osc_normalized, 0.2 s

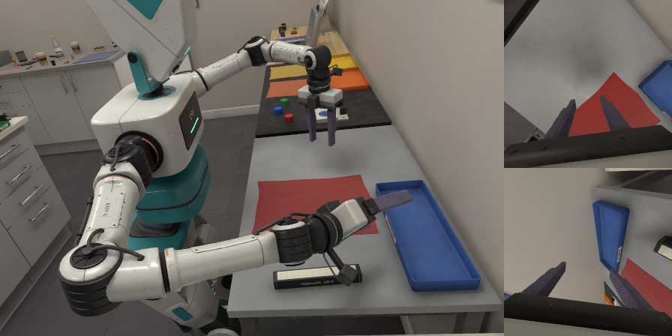R 586 -294 182, 72 62 -31, -58 30 -76, 107. L 504 140 134, 0 0 -100, 78 -62 0, 59. Base. Camera 423 -885 672, -13 85 -51, 99 6 -15

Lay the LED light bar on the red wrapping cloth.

[0.026, -0.022, 0.099, 0.247, 0.044, -0.200, -0.63, 0.038, 0.069, -0.022, -0.002, 0.002, 0.159, 0.22, 0.000, 0.000, 0.000]
